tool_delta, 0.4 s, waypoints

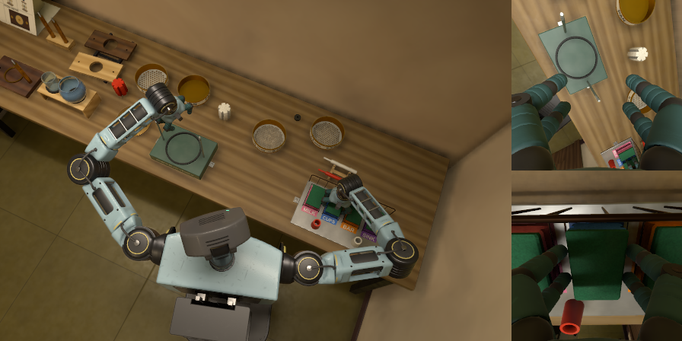R 374 1462 454, 0 100 0, 91 0 -41, 63, tips 18 -40 132, 19 40 131, -19 39 131, -19 -40 131. L -225 1161 668, 4 96 29, 70 -23 67, 63, tips 19 39 131, 19 -40 131, -19 -40 131, -19 40 131. Base. Camera 2283, 4 93 38, 100 -4 0

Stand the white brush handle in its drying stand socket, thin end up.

R504499474500500499501t500499500i500500500m500501500 L500500500i500500500m500500500 B500500500
